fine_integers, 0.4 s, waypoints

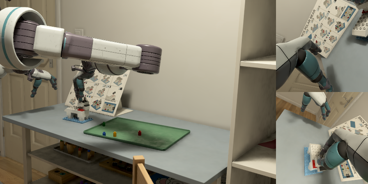R 633 -117 137, 2 2 -100, 64 77 3, 1, tips 23 43 153, 24 74 154, 9 56 78. L 679 148 142, 40 26 -88, -84 48 -24, 119, tips 22 14 152, 30 -130 154, 6 -130 154. Camera -1048 -1081 567, 92 34 -20, 35 -94 3
63303,-11676,13671,10672,29458,378,120,2257,4300,15304,2412,7355,15445,859,5566,7811,67941,14805,14157,-13841,22486,204,11900,2155,1355,15194,2991,-12966,15357,582,-13018,15446

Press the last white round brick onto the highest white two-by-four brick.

63459,-11562,13709,10744,29642,-519,0,2461,5484,14975,2588,6207,15076,858,5567,7799,67950,14793,14176,-13840,22484,206,11900,2155,1355,15194,2991,-12966,15357,582,-13018,15446
